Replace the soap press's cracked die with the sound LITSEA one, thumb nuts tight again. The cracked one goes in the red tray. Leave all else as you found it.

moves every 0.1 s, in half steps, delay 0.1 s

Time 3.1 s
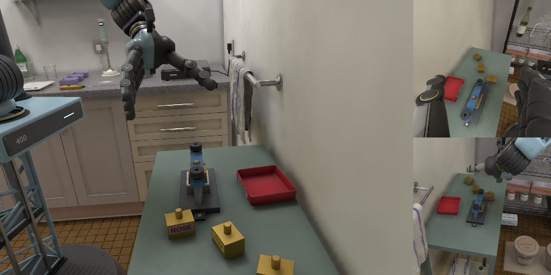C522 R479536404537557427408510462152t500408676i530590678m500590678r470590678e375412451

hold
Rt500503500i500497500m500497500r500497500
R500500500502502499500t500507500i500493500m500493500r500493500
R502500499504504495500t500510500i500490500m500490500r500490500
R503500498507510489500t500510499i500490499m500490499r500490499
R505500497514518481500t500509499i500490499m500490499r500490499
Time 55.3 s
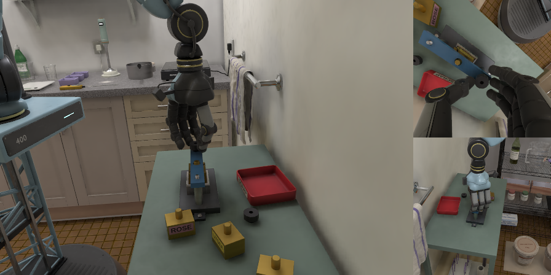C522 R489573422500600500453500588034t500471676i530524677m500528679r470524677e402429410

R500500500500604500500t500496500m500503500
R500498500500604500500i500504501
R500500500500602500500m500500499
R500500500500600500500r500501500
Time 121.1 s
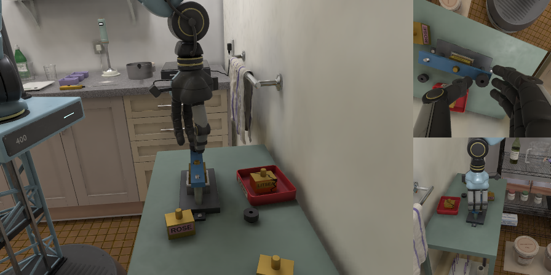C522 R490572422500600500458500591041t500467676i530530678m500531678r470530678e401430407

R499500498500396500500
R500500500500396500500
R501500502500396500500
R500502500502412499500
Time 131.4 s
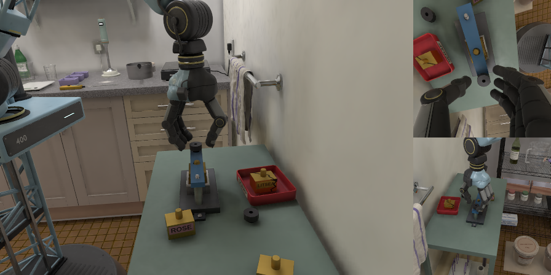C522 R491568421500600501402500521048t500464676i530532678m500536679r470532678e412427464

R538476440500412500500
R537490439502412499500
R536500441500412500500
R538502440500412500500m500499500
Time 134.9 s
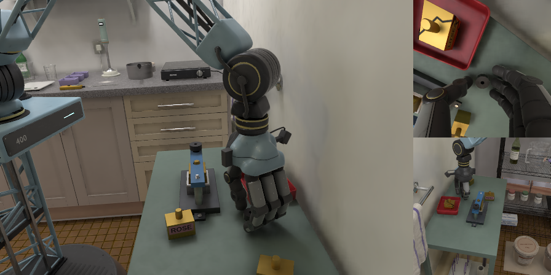C522 R518593377500600500552500415035t500469676i530528678m500528678r470528678e437453417

Rt500505500i500495500m500495500r500495500
Rt500504499i500499500m500497499r500497500
Rt500510497i500495499m500494498r500495499
Rt500516494i500493498m500491497r500493498
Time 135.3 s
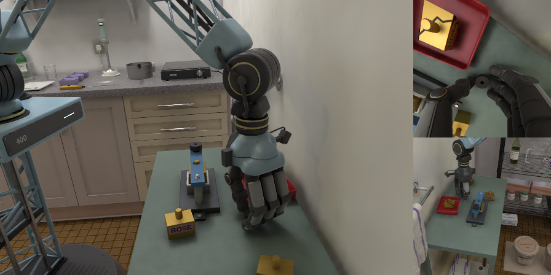C522 R518593377500600500552500415028t500474676i530523678m500525679r470523678e437453417

R500492500500498500500t500514495i500494498r500494498
R497476499500496500500i500495498m500488496r500495498
R492444503500478500500t500507498i500498500m500488497r500498500
R483406506500448500500t500505499i500500501m500488497r500500501
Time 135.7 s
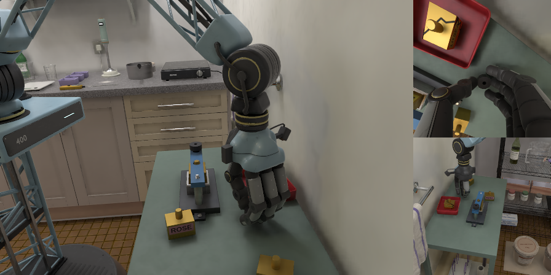C522 R518588377500600500557500418025t500479674i530516676m500528679r470516676e434450418

R474392512500422500500t500504499i500501501m500489497r500501501
R468406513500406500500t500503499i500502500r500502500
R466436514501400502500t500502500i500503501m500491498r500503501
R468464513501398502500t500501500
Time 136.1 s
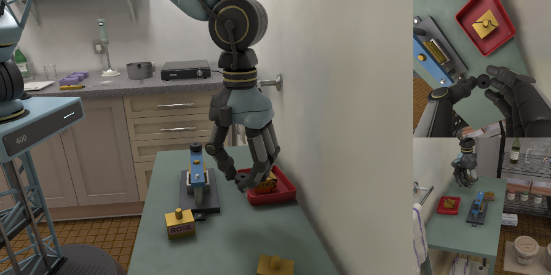C522 R512570379501600500594499465026t500477675i530517677m500527679r470518677e421439416

R466486514501398502500m500492498
R466498514501398502500
R465500512500400500500t500502499i500501500r500501500
R465500512500400500500t500501500r500502500
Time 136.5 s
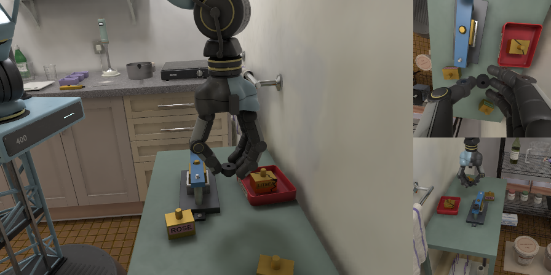C522 R505568382500600500594500535027t500476676i530519678m500526679r470520678e413435411

R466500514500398500500i500501500m500494499
R467500516501398502500t500503499m500493498r500501500
R466500514501398502500t500504499
R466500514501398502500r500499500e463494464
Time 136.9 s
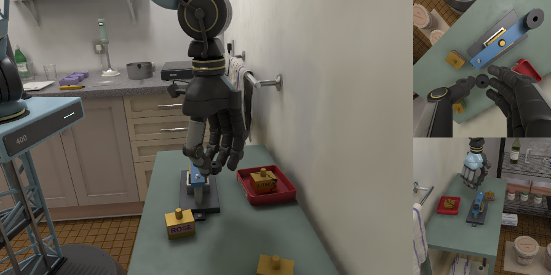C522 R499568385500600499548500588027t500475676i530520678m500525679r470521678e406433406

R466500514500398500500
R466500514502400499500
R474500512502420499500
R484500508501446502500
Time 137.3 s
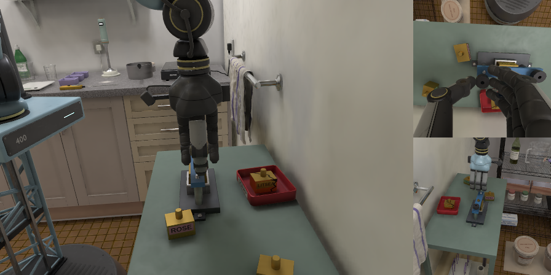C522 R493568388501600500488500599027t500475676i530520678m500525679r470521678e400432401

R493500504501472502500
R497500502
hold
hold
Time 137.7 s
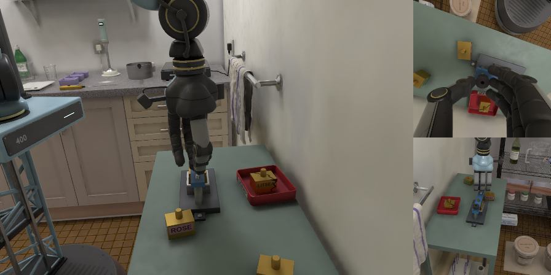C522 R491568388500600500471500596027t500475676i530520678m500525679r470520678e398432399

hold
R500502500m500494499
R500506500
R500510500
R500512500
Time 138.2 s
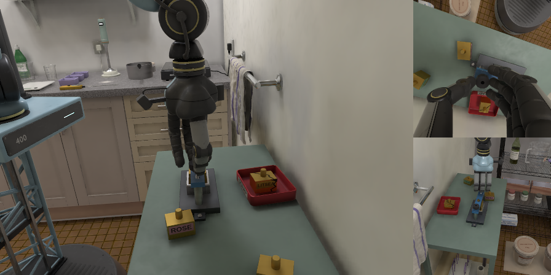C522 R491569388500600500471500596027t500475676i530520678m500525679r470520678e398432398

R500512500t500503499r500501500
R500512500m500495498
R500510500498504501500
R499506498498514501500
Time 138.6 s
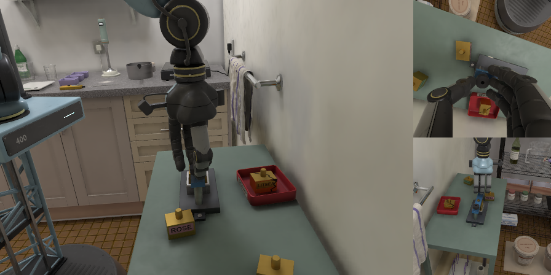C522 R491572388500600500472500596027t500475676i530520678m500525679r470521678e399433398

R500502500500542500500m500494498
R498500501499572498500t500505498r500499499
R498500501499592498500t500506498i500499499m500494498
R498500501500600500500t500507498m500493498
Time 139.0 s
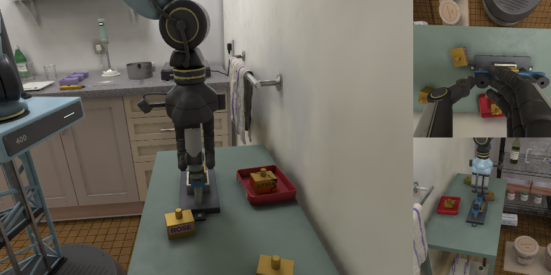C522 R491572388500600500506500600027t500474676i530520678m500525678r470521677e401432401

R500500500500604500500t500508498i500498500r500499500
R500500500500604500500t500509497i500498500m500492498r500498500
R499500503500604500500
R499500503500602500500
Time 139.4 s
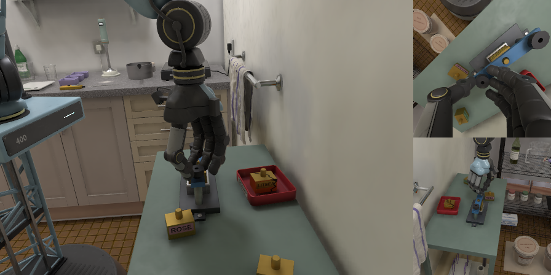C522 R491572388501600500577500564026t500475676i530518677m500525678r470519677e404430411

R501500502500600500500t500506498i500501500m500493498r500501500
R501500502500598500500
R501500502500598500500t500505498
R501500502498600501500
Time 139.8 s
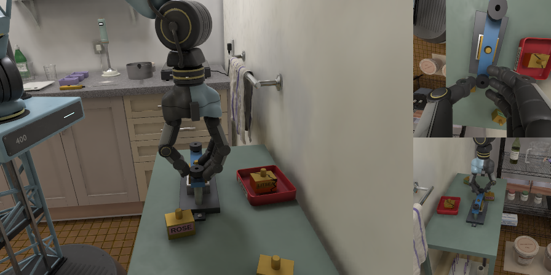C522 R491572388501600500600499509026t500475676i530518677m500525678r470519677e406429416

R501500502501600502500t500506498
R501500502500600500500t500507498m500492498r500499500
R500500500500600500500t500508498i500499500
R501500502498598501500
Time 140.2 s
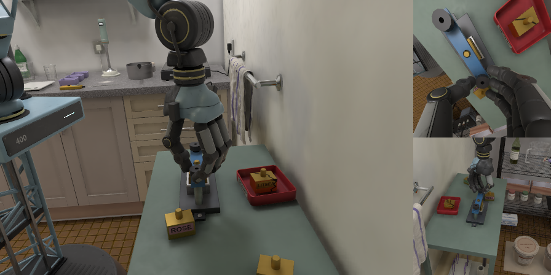C522 R491572388501600500582500442026t500475676i530519677m500525678r470519677e409429423

R500500500500598500500
R500500500500600500500t500506498m500492498
R500500500500600500500i500501500m500493498r500501500e513504525
R502500499501600502500t500504498
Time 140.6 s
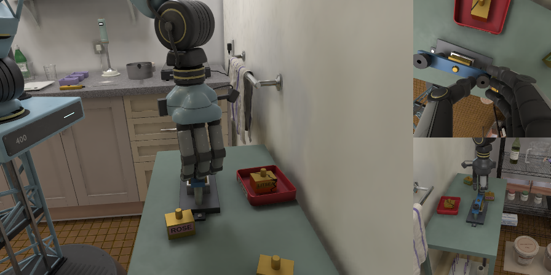C522 R491572389501600500525500403026t500475676i530518677m500525679r470519677e412429430

R500500500500600500500t500504499i500502500m500493498
R500500500500600500500i500501500
R500500500500600500500t500507498m500492498
R500500500500602500500i500499500r500499500
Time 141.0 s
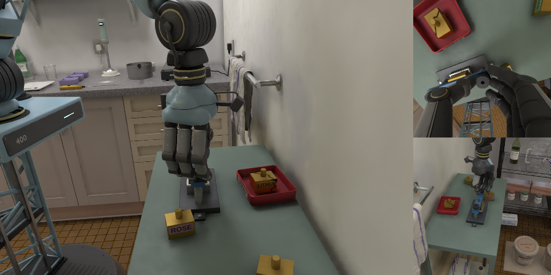C522 R491572389500600500449501414027t500475676i530519677m500525678r470520677e416430437

R500500500498602501500
R500500500498604501500
R500500500500604500500
R499500498500604500500t500506498
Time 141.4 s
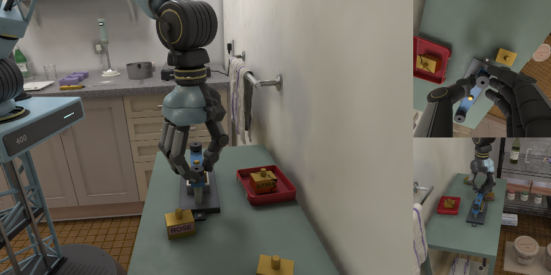C522 R491572388500600500408500461026t500475676i530518677m500525678r470519677e419431443

R497500499500604500500t500505498m500493498r500501500
R498500501500604500500i500501500
R498500501500602500500
R500500500500582500500t500507498m500493498
